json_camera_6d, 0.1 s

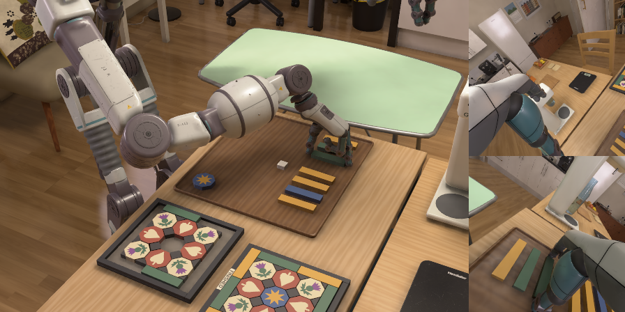R 272 -4 1870, 1 81 59, 87 28 -40, 68, tips 21 -2 154, 22 118 156, 9 54 91. L 379 -346 1531, 1 80 59, -65 -45 62, 119, tips 22 14 152, 30 -130 154, 6 -130 154. Camera 1135, -1 -80 -59
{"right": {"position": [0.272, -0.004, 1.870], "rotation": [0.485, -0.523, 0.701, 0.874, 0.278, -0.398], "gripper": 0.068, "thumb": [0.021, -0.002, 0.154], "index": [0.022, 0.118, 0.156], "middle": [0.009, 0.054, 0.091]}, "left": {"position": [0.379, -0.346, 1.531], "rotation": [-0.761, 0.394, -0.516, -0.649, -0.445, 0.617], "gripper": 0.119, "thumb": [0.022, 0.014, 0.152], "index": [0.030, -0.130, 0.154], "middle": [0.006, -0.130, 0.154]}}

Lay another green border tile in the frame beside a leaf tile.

{"right": {"position": [0.272, -0.005, 1.869], "rotation": [0.485, -0.523, 0.701, 0.874, 0.278, -0.398], "gripper": 0.051, "thumb": [0.021, 0.004, 0.155], "index": [0.022, 0.112, 0.157], "middle": [0.009, 0.054, 0.087]}, "left": {"position": [0.379, -0.346, 1.531], "rotation": [-0.761, 0.393, -0.516, -0.649, -0.446, 0.617], "gripper": 0.119, "thumb": [0.022, 0.014, 0.152], "index": [0.030, -0.130, 0.154], "middle": [0.006, -0.130, 0.154]}}
